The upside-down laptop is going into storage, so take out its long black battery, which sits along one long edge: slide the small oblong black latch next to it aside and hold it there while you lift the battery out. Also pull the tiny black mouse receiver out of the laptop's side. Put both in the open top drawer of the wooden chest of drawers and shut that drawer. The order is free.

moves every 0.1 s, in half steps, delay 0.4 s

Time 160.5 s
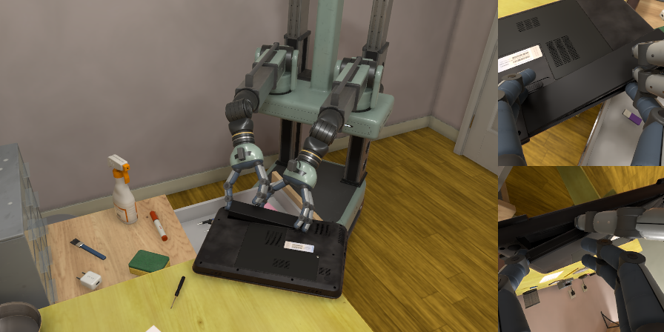C533 R504672474515568428593465487061t500430644i512508647m488508647e500634542 L521679467452565441425505566114t500564645i512439647m488427645e559641526

L498508498t500499500
hold
R505498497
L500506498503504504500
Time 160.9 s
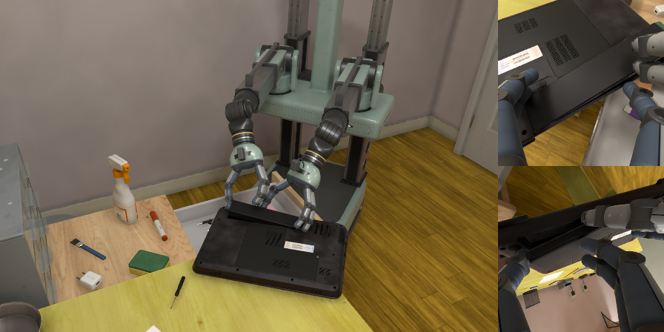C533 R504672474515568428593465487061t500431644i512508647m488508647e500634542 L522679467449565444429505570108t500561647i512442648m488430646e562641525

L504494499494510501500
L510482500484518499500
L514478497481526496500
L514480497482532493500t500498500i500503500m500506501
L500488498485532497500t500497500i500504500m500504501
L482494502488530502500t500500498i500501499m500502499
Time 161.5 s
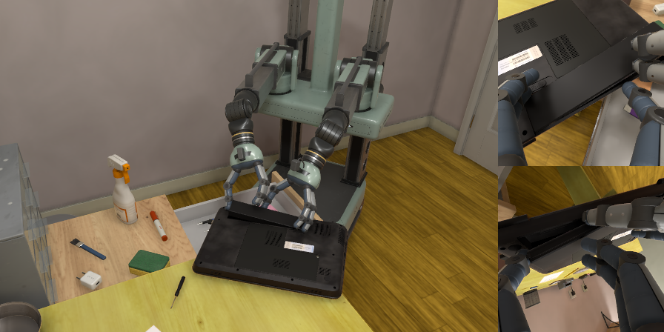C533 R504672474515568428593465487060t500431644i512508647m488508647e500634542 L523679467448565444430506572106t500560647i512442648m488431646e563641525

L470498502489530506500t500492498i500509499m500509499
L464500503489530506500t500492499i500509499
L467502500493540507500t500491499i500510499m500510499
L473502499498552511500t500493500i500505500m500511500
